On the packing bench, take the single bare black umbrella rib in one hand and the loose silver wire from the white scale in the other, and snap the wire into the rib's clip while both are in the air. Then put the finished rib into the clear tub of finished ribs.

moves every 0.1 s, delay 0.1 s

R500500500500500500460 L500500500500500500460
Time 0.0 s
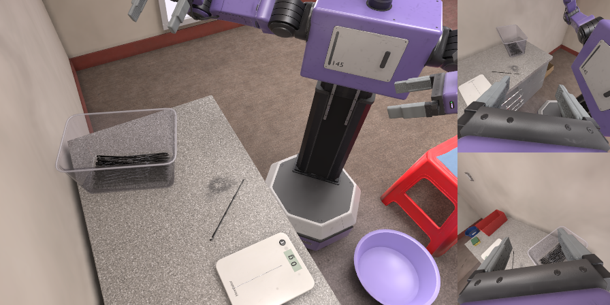C553 R456610426462546420410499543094e475651521 L595641398421551533544511589094e715624412

R498507496501500500460 L496505496500498500460
R494518489502500499465 L489512488501495499460
R496535481504500498500 L479523477501491498460
R501552474505500497500 L469534466502487497460
R508564469506500497500 L462542459502484496479
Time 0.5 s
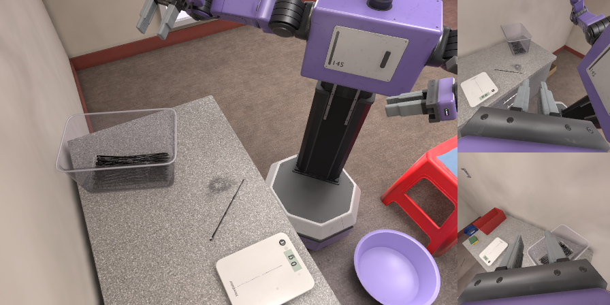C553 R455617422462549422410499543044e476652521 L591645394419552529539510592013e713622411

R514570466507500496500 L459547455502482496500
R521571465507500496500 L459548455502482496500
R526571465508500496500 L459548454501481497500e454488472
R532571466508499496500 L459548454501481497500e450491472
R537571467507499496500 L459548453501481497510e446494473
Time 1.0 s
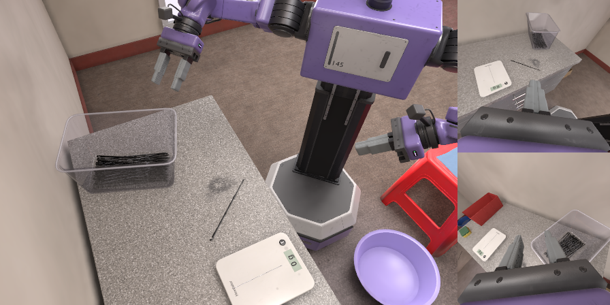C553 R462645408464558427410499543044e476654521 L574664376418556511517505598000e698615401

R542571469507499496500 L459548454502481496509e442495476
R546571472507500496500 L459548454502481496500
R550571476507500496500 L459548454502481496500
R553571480507500496500 L459548454501481497500
R556571486507499496500 L460548454501481497500
